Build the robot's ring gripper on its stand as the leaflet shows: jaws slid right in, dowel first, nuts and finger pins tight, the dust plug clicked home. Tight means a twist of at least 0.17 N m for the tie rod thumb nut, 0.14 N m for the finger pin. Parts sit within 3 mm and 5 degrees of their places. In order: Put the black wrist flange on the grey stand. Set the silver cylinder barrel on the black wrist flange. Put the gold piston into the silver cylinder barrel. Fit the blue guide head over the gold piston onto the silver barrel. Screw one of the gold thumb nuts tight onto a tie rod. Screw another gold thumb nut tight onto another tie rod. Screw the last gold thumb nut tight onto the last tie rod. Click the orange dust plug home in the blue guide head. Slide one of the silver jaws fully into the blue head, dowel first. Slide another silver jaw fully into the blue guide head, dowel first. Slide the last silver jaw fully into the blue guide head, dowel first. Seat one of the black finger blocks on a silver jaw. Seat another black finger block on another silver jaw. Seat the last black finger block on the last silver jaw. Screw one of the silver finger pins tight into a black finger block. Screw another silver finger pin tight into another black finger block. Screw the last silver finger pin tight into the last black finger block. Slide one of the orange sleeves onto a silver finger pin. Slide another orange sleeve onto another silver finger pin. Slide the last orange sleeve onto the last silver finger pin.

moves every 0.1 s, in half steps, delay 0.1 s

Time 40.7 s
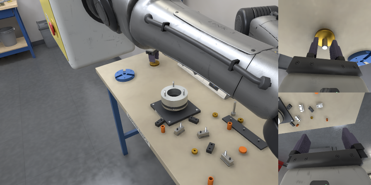C535 R562594367500600500547500412094e546542287 L509670570499600500445500417036e450570551

hold
L499498502501500498464
hold
L500500500500500500500
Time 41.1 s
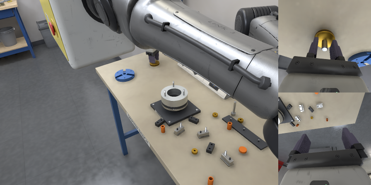C535 R562594367500600500547500412094e546542287 L509670570500600500445500417036e450570551

hold
hold
hold
hold
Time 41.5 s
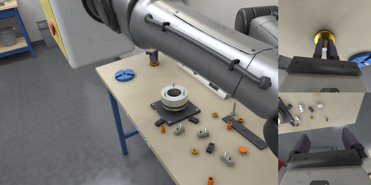C535 R562595367500600500547500412094e546542287 L509670570500600500445500417015e450570551

hold
L500480500
L501462494
L506452471
L509454439e485472515
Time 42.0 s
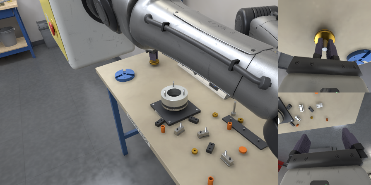C535 R561595367500600500547500412094e546542287 L509666569500600500445500417015e449568552

L514458413e487474511
L516460400e496484507
L516464396e503492504
L516464396
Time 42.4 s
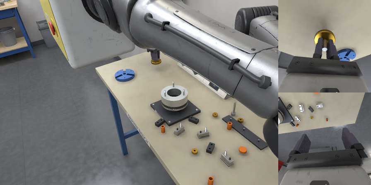C535 R561594367500600500547500412094e546542287 L511657551500600501445500417015e446563554

L518464397
L518464397
L518464397
L516462396
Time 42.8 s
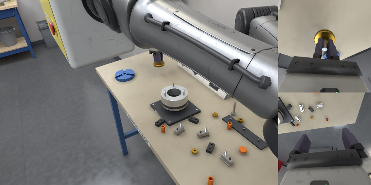C535 R561595367500600500547500412094e546542287 L515650529500600500445500417015e448563554

L516462396
L516464396e546516486
L516464396e552516482
L516464396e557520478
